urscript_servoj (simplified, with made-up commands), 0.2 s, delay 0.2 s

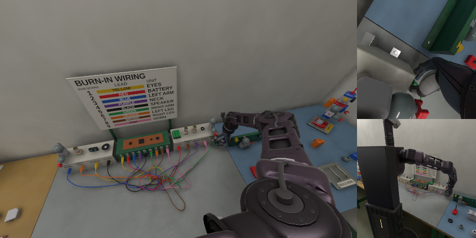R joints 57 63 -101 53 -62 54 -85, 413 -444 49, 26 69 -68, -39 -57 -72, 20, tips 13 24 104, 21 55 106, 7 56 105, -8 36 48, -18 35 43. Torso joints 752. Base. Head -28 46. Camera 121 -42 714, 61 -33 -72, -47 -88 0
servoj([0.9972, 1.1056, -1.7604, 0.9275, -1.0885, 0.9511, -1.4791])
rq_move(193)
set_thumb([0.013, 0.024, 0.104])
set_index([0.021, 0.055, 0.106])
set_middle([0.007, 0.056, 0.105])
set_ring([-0.008, 0.036, 0.048])
set_little([-0.018, 0.035, 0.043])
set_torso([0.752])
set_base([0.000, 0.000, 0.0000])
set_head([-0.4948, 0.8042])

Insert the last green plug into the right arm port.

servoj([0.9904, 1.1187, -1.7509, 0.9303, -1.0718, 0.9545, -1.5012])
rq_move(180)
set_thumb([0.013, 0.021, 0.104])
set_index([0.020, 0.057, 0.105])
set_middle([0.006, 0.057, 0.105])
set_ring([-0.008, 0.034, 0.055])
set_little([-0.018, 0.033, 0.047])
set_base([0.000, 0.000, 0.0004])
